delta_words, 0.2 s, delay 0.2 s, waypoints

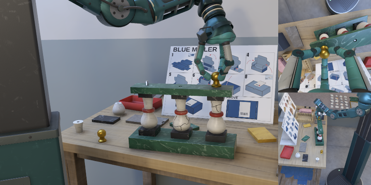R 206 194 879, -1 100 1, -39 -1 92, 25, tips 0 -21 151, 18 10 151, -18 10 151. Base. Camera 428, -2 25 97, 100 6 0

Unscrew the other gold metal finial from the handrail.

R left 1 near 1 ccw 54 tipright 1 close 15t500508497i486492493m513493494 B500500500
